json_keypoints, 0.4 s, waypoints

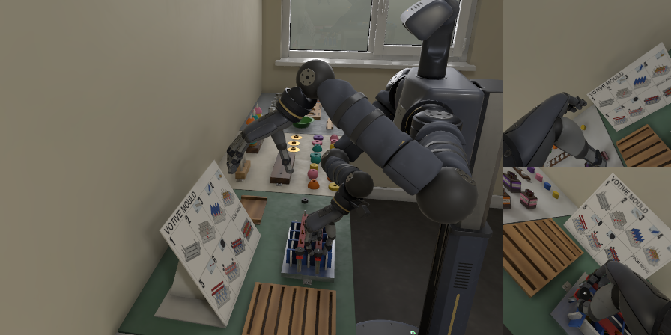R 319 204 90, 0 2 -100, 97 25 1, 11, tips 16 29 124, 15 64 125, 6 45 63, -10 43 56, -22 42 51. L 449 399 427, 0 0 -100, -100 0 0, 96, tips 15 12 123, 21 -106 124, 4 -106 125, -13 -107 122, -28 -104 102. Base. Camera 319 1250 813, 16 -90 -41, -98 -17 -1
{"right": {"points": [318.9, 201.8, 210.1, 304.3, 200.2, 90.0, 334.2, 207.9, 90.3], "thumb": [15.8, 28.7, 124.4], "index": [15.1, 64.4, 125.0], "middle": [6.5, 44.7, 63.1], "ring": [-10.0, 42.6, 55.9], "little": [-21.9, 41.9, 50.6]}, "left": {"points": [449.3, 399.4, 546.6, 391.3, 399.3, 426.6, 507.3, 399.3, 426.6], "thumb": [15.1, 12.0, 123.1], "index": [21.1, -105.7, 124.2], "middle": [4.0, -106.2, 125.3], "ring": [-12.5, -106.9, 121.5], "little": [-28.1, -104.4, 102.2]}, "base": [0.0, 0.0, 0.000]}

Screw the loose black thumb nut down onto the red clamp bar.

{"right": {"points": [321.0, 205.2, 210.0, 302.8, 201.0, 90.1, 337.8, 210.3, 89.9], "thumb": [16.3, 24.4, 124.7], "index": [15.2, 68.6, 125.0], "middle": [6.4, 44.8, 63.2], "ring": [-10.4, 42.1, 56.6], "little": [-21.6, 41.9, 50.5]}, "left": {"points": [449.6, 399.9, 546.3, 391.6, 399.8, 426.3, 507.6, 399.8, 426.3]}, "base": [-0.1, 0.0, 0.001]}
